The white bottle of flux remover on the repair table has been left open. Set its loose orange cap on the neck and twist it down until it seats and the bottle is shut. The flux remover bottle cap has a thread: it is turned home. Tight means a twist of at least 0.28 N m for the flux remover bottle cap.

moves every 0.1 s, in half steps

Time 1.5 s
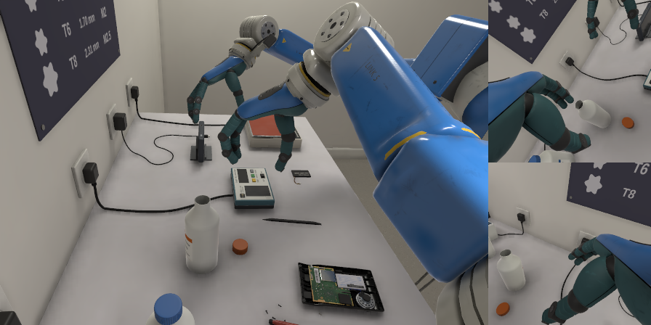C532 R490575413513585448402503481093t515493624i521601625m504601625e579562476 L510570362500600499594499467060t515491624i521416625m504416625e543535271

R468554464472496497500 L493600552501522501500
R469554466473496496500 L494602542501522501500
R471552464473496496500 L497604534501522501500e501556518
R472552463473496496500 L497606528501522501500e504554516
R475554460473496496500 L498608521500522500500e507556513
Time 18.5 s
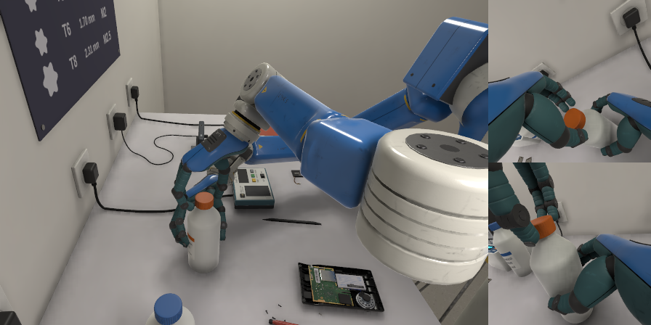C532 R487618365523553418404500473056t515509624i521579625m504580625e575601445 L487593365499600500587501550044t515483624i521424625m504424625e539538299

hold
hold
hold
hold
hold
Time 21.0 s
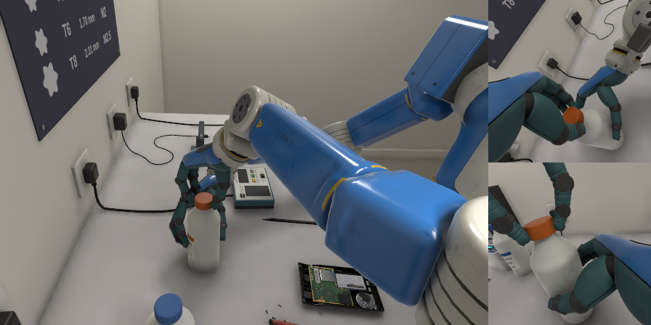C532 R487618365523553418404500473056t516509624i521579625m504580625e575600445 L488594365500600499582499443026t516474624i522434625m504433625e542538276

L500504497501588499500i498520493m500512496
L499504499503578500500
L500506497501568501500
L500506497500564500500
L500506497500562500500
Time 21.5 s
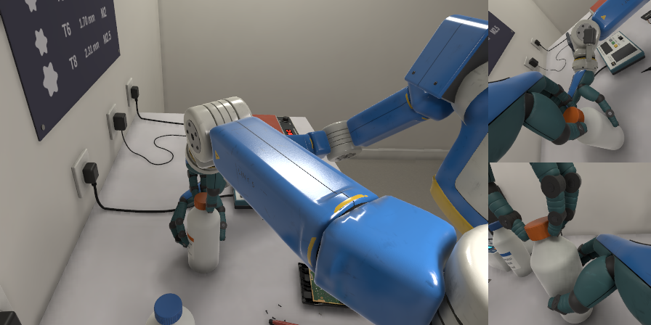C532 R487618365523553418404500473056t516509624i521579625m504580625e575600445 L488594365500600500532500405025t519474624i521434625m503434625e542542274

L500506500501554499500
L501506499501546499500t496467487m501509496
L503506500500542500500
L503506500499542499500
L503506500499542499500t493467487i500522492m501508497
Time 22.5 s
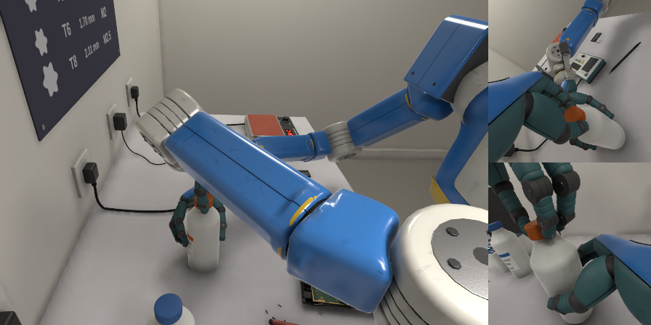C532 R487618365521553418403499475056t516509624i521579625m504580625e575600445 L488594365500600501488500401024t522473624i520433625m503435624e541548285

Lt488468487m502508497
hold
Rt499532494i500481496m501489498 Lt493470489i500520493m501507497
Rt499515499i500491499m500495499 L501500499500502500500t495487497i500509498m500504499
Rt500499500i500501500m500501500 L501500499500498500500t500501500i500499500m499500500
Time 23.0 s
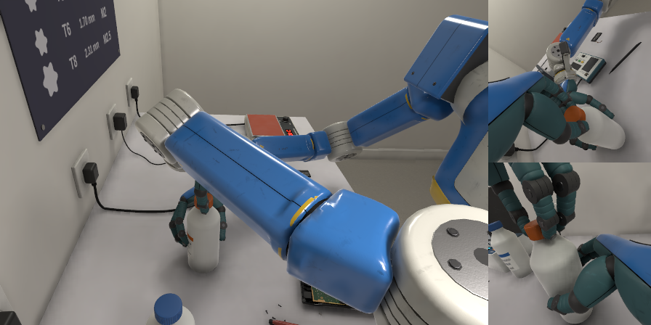C532 R487618365521553418403499475057t516508625i521580625m504581625e575600445 L488594365500600501488500401026t523474624i520432625m503435625e541548285

Rt500497500i500502500m500502500 L501500499500496500500t499503500i500498500m500497500
Rt500496500i500504500m500504500 L503500497500494500500t498504500i500496500m500495500
Rt500490499i500512500m500512500 L503492497t496512500i500487500m501487500
R501496499t499482498i500520500m500523500 L503482497t494519500i500482500m501482501
R500492506t499486499i500515500m500518500 L504468499t495513500i501488500
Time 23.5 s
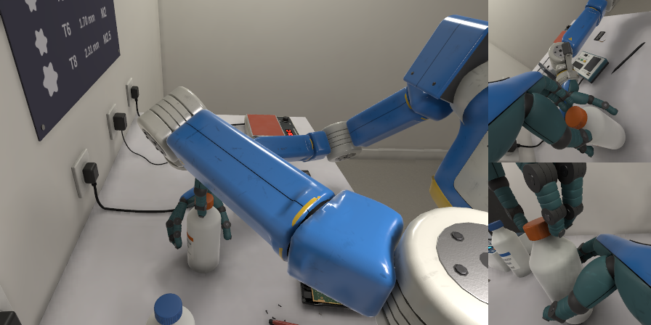C532 R487618365522553418404500474092t516493624i521599626m504600626e575600445 L488593365500600500491500400057t518490624i520416626m504419625e541547284

R498486516t499493500m500509500 L507458499t496506500i501496500
R494476531i500502500m500501500 L511452494t498500500
R490468544t500502501 L514452492
R487462552i500501500 L520454489t499499500
R485460554 L524456487e504474473
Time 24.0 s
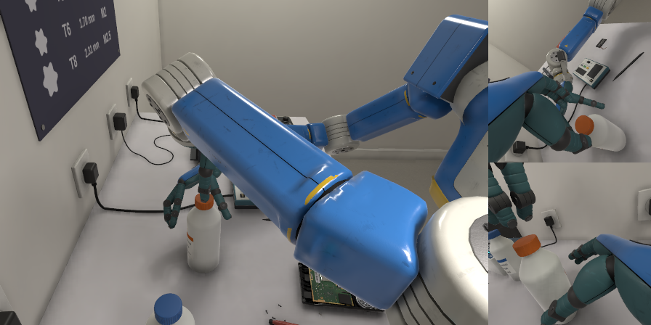C532 R484612375522553418404500474096t515491624i521602625m504604625e575597449 L491582363500600500491500400062t515492624i521415626m504415626e541542281

R488464548 L527464487e506478472
R491470540 L526472486e504488479
R494476528e496484504 L523482489
R497484517 L517490492
R501494507
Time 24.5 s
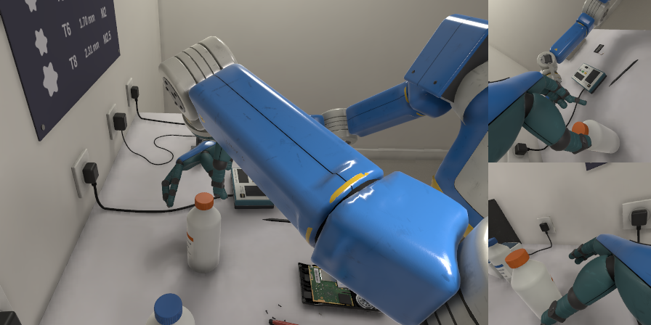C532 R482607383522553418404500474096t515491624i521603625m504604625e574594453 L496577361500600500491500400062t515492624i521415626m504415626e542540275

hold
hold
R501498499 L503496497
L503496497
hold
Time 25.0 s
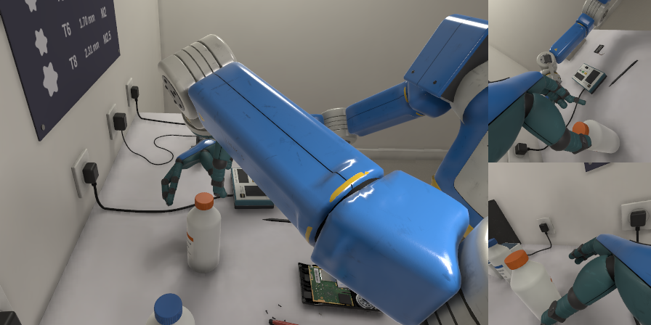C532 R482607383522553418404500474096t515491624i521603625m504604625e574593453 L495577361500600500491500400062t515492624i521415626m504415626e542540275

hold
hold
R503498497
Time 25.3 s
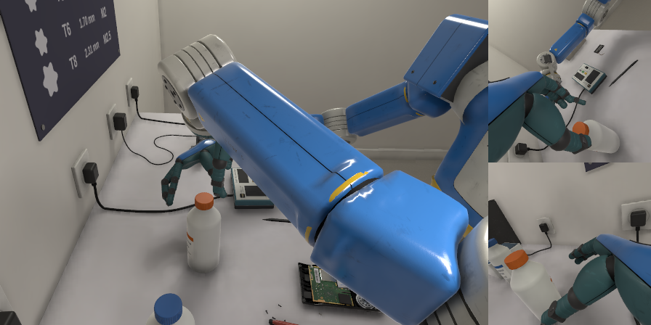C532 R482607383522553418404500474096t515491624i521603625m504604625e573593453 L495577361500600500491500400062t515492624i521415626m504415626e542540275

hold
hold
hold
hold
hold
R501496499
done
